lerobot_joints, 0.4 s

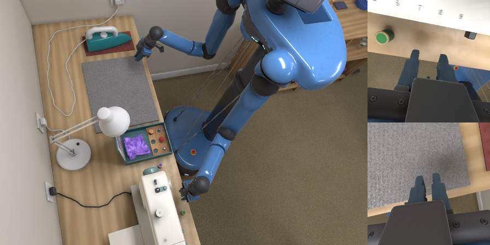R joints 17 -7 120 4 -90 -11, 458 -311 1019, 40 -4 -91, -9 -100 1, 14. L joints 44 10 96 7 -99 -42, 419 500 975, 17 -1 -98, 0 -100 1, 32. Torso joints 831. Base. Camera 730 617 2375, -28 -32 -91, -94 29 19
{"right_j1.pos": 16.7, "right_j2.pos": -6.7, "right_j3.pos": 120.3, "right_j4.pos": 4.4, "right_j5.pos": -90.1, "right_j6.pos": -10.7, "right_grip.pos": 15, "left_j1.pos": 43.7, "left_j2.pos": 10.0, "left_j3.pos": 95.9, "left_j4.pos": 7.3, "left_j5.pos": -98.8, "left_j6.pos": -42.3, "left_grip.pos": 34, "t1.pos": 830.7, "forward.pos": 0.0, "left.pos": 0.0, "turn_left.pos": 0.0}

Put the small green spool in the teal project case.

{"right_j1.pos": 16.8, "right_j2.pos": -6.7, "right_j3.pos": 120.3, "right_j4.pos": 4.4, "right_j5.pos": -90.1, "right_j6.pos": -10.8, "right_grip.pos": 15, "left_j1.pos": 49.7, "left_j2.pos": 19.0, "left_j3.pos": 83.2, "left_j4.pos": 7.7, "left_j5.pos": -95.7, "left_j6.pos": -48.7, "left_grip.pos": 34, "t1.pos": 830.7, "forward.pos": 0.1, "left.pos": 0.0, "turn_left.pos": 0.0}
